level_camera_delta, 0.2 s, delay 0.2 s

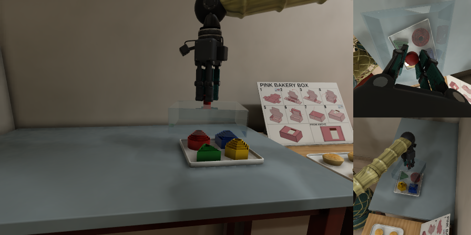R 90 48 546, 1 100 1, 52 -1 85, 29. Camera 233, 0 21 98, 100 -1 0

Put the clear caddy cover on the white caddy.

R535510508500470500492
